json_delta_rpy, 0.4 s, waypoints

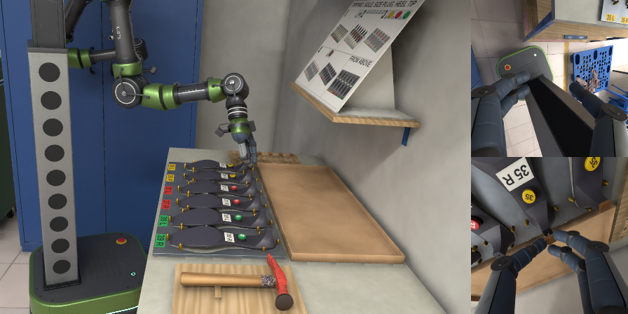R 437 -515 882, 38 -6 -92, 60 78 20, 4, tips 0 -12 144, 12 14 146, -12 4 144. L 196 27 962, -3 -42 -91, -43 -81 39, 58, tips 0 39 146, 12 -37 147, -12 -37 147. Base. Camera -158 -1576 1321, 43 84 -33, 90 -42 9

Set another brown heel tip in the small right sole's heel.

{"right": {"position": {"x": -0.2, "y": -0.2, "z": -2.0}, "rotation": {"roll": 0.1, "pitch": -0.6, "yaw": 0.5}, "grip": 0.00, "thumb": {"thumb_x": 0.0, "thumb_y": 3.4, "thumb_z": -1.2}, "index": {"index_x": 0.0, "index_y": -6.5, "index_z": -2.6}, "middle": {"middle_x": 0.0, "middle_y": -0.2, "middle_z": -0.1}}, "left": {"position": {"x": 0.0, "y": -0.2, "z": 0.0}, "rotation": {"roll": 0.1, "pitch": 0.0, "yaw": 0.0}, "thumb": {"thumb_x": 0.0, "thumb_y": -0.1, "thumb_z": 0.0}, "index": {"index_x": 0.0, "index_y": -0.6, "index_z": 0.0}, "middle": {"middle_x": 0.0, "middle_y": 0.4, "middle_z": 0.0}}, "base": {"forward": 0.1, "left": 0.1, "turn_left": 0.0}}
